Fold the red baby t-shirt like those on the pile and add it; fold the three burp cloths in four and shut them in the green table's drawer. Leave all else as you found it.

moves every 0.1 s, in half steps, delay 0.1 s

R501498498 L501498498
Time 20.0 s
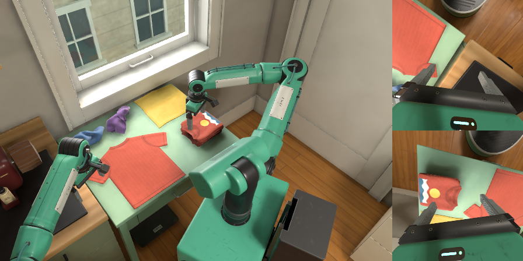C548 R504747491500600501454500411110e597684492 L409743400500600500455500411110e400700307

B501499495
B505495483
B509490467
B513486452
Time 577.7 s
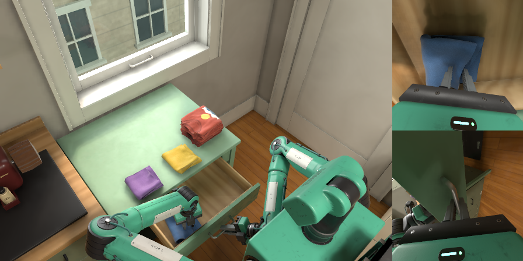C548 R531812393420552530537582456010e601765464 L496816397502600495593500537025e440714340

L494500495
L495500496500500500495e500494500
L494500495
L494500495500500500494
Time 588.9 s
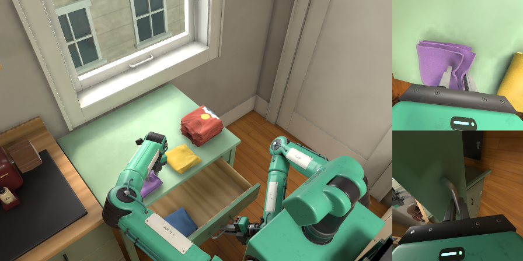C548 R532812393420552530537582456010e601765464 L454788439483598487578521559029e451702358

L495502493497500503500
L495504493497500503494
L494504492497500503500
L495502493497500503490
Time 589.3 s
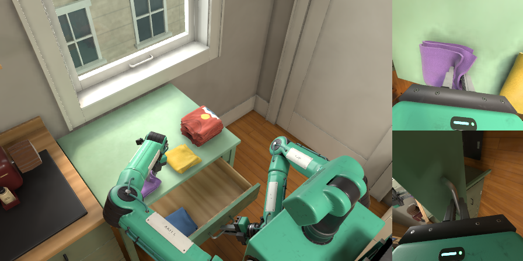C548 R532812393420552530537582456010e601765464 L454787438481597486577524558020e452702359

L494502492497500503490
L495504493497500503493
L497504495499500502493
L498504496499500502493
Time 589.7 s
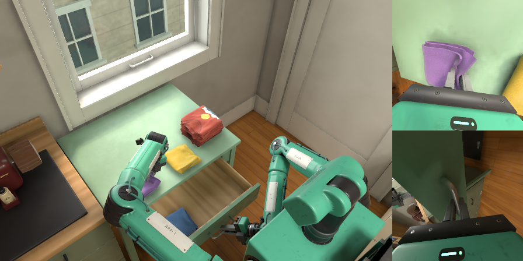C548 R532812393420552530537582456010e601765464 L453787438478596484577527558013e452701359

L498504496500500500493
L498504496500500500494
hold
hold
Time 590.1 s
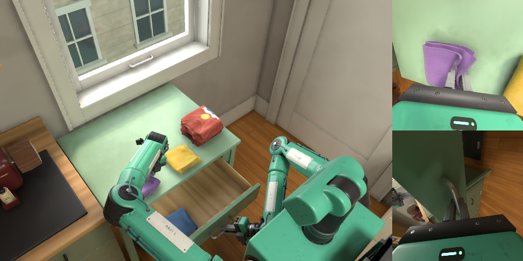C548 R532812393420552530537582456010e601765464 L452787437478596484577527558012e452701359

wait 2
L498496496
L499488494
L499480494
L498474496
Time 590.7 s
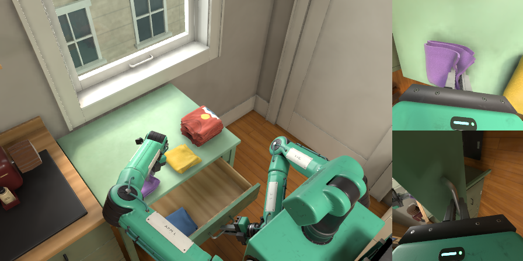C548 R532812393420552530537582456010e601765464 L452786437478596484577528558012e452701359

L498470496
L497470495
L495466493
L495462493
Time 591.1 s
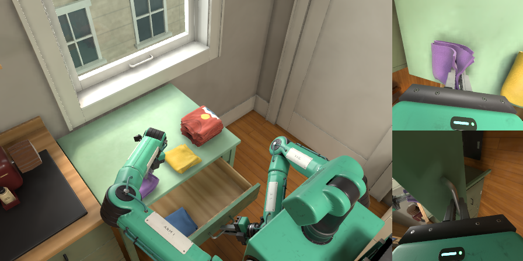C548 R532812393420552530537582456010e601765464 L451780436478596484577527558012e451698357

L495460491
L495458488497498500500
L493456486
L495456488499498502500
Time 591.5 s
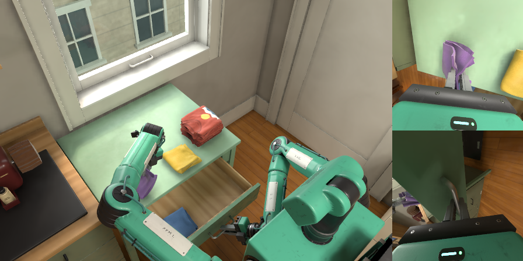C548 R532812393420552530537582456010e601765464 L450771435478596483576528558012e451693355

L497458487
L502460488499498502500
L507464488
L516466487499498502500e507476498
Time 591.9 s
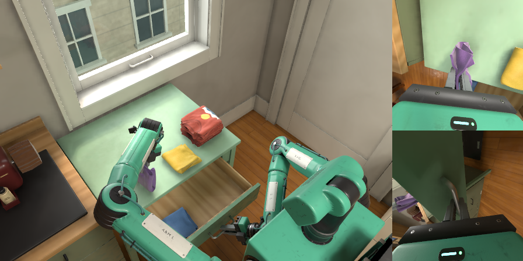C548 R532812393420552530537582456010e601765464 L449763432477596482575529559011e450689352

L527466480
L535468477499498502500
L539476472499498502500
L543482470497498503500
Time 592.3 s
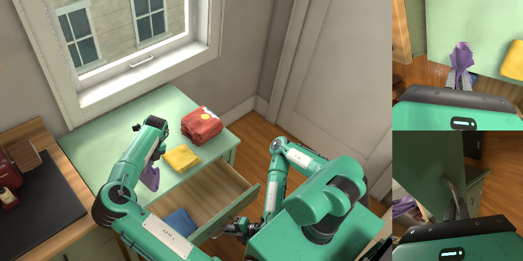C548 R532812393420552530537582456010e601765464 L455756428476595481574530560011e451683349

L550492468
L558498467497498503500
L565502465497498503500
L573502465497498503500
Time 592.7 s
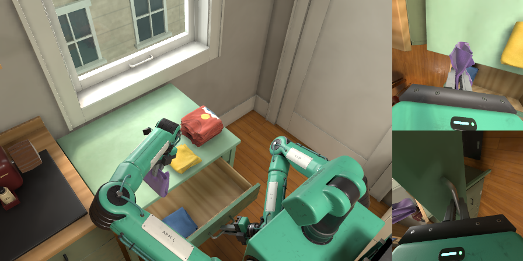C548 R532812393420552530537582456010e601765464 L466755422475595480573532560011e451680347

L579504464496500505500
L576504467496500505500
L573506475496498505500
L566508482496498505500e524490530
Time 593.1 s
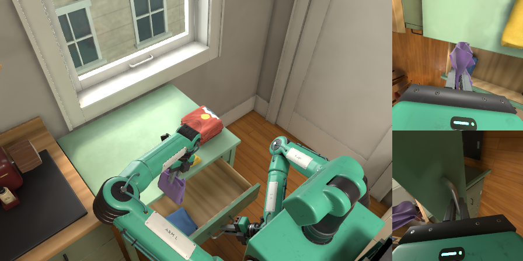C548 R532812393420552530537582456010e601765464 L483756415472593478572536560011e453677349

L560514490498500506500
L555522496498500506500
L554532500496500505500
L551538504496498505500
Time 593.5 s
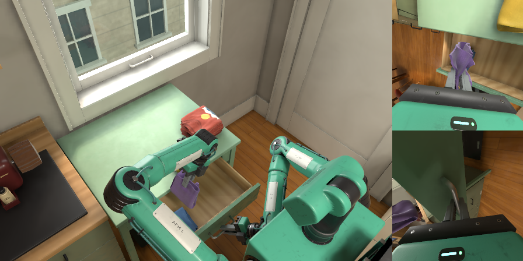C548 R532812393420552530537582456010e601765464 L496760413468592476570540559011e459676356

L548542508496498507500
L546546510496500507500
L542546512498500506500
L533542514498500506500
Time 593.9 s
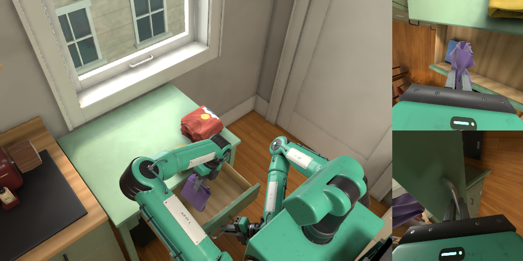C548 R532812393420552530537582456010e601765464 L506770415464589473567545558011e467681368

L527540514496500505500
L523536516496500505500
L520534514496500505500
L518534512496500505500
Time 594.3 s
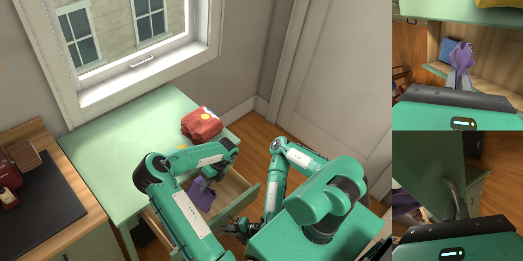C548 R532812393420552530537582456010e601765463 L511779419461587470566549557011e473687376

L517534511498500506500
L515532510498500506500
L508518506
hold
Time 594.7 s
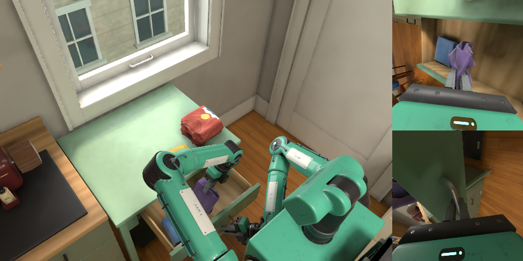C548 R532812393420552530537582456010e601765463 L515786422458585468564553556011e479693383

L500498497
hold
hold
hold
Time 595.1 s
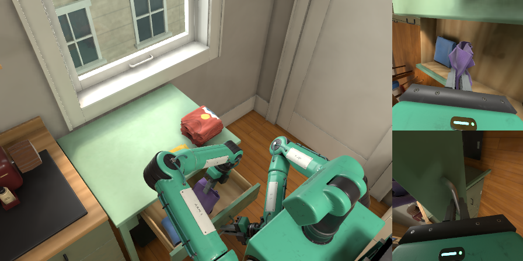C548 R532812393420552530537582456010e601765463 L515786422458585468564553556011e480693383

hold
hold
L500498497
hold
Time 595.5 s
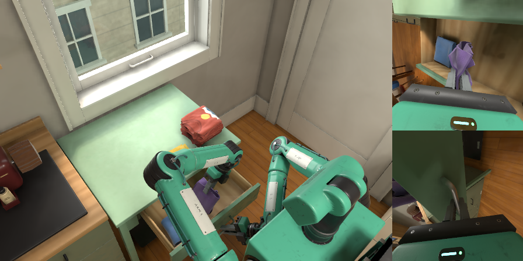C548 R532812393420552530537582456010e601765463 L515786422458585468564553556011e480693383

hold
hold
hold
hold
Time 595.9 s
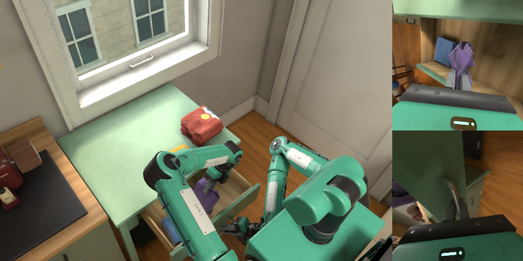C548 R532812393420552530537582456010e601765463 L515786422458585468564553556011e480693383

hold
hold
hold
L505506504499500502500
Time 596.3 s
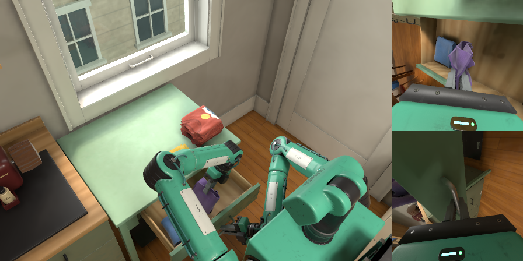C548 R532812393420552530537582456010e601765463 L515786422458585468564553556011e480693383

L509512508
L514516509499500502500
L515516510
L517516511
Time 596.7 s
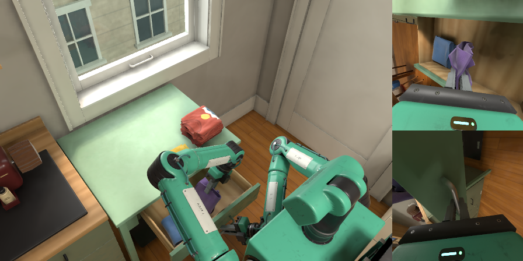C548 R532812393420552530537582456010e601765463 L517789424457584467563554556011e482695385

L518516512
L518516512
L521516515
L523516516503500500500
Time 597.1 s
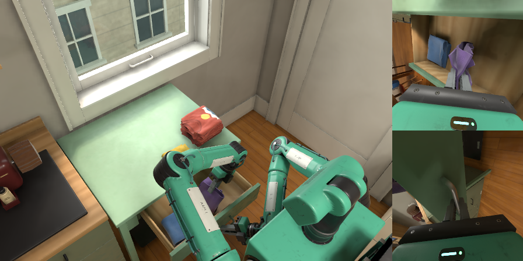C548 R532812393420552530537582456010e601765463 L521793427457584467563554556011e486699388

L524516518
L526514519504502498500
L525516520504502498500
L526516519504500498500e515530510
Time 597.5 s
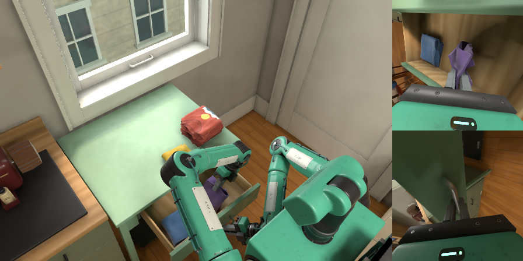C548 R532812393420552530537582456010e601765463 L526797431457585469564552556011e491703391

L523516519505500497500e505542507
L525516520507500495500
L526518519506500492500
L526518519508500491500
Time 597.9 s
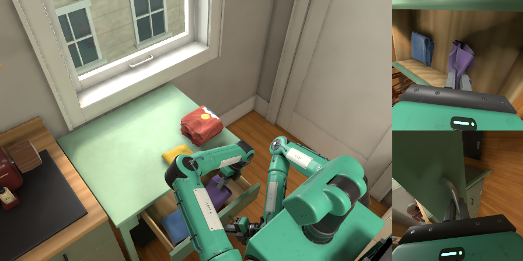C548 R532812393420552530537582456010e601765463 L532801436460587472565548558011e494710393

L524518518512502489500
L524518518513502487500
L522518518511500486500
L520518517511500486500
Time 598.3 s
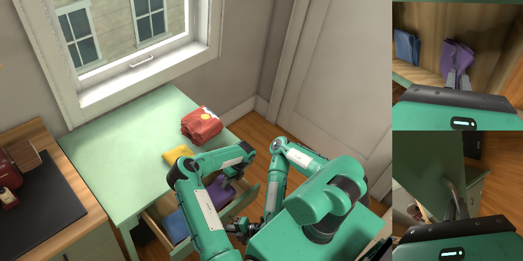C548 R532812393420552530537582456010e601765463 L537805440467592479569538561011e495713394

L517516514511502486500
L517516511511502486500
L515514510510500488500
L515514510512500489500
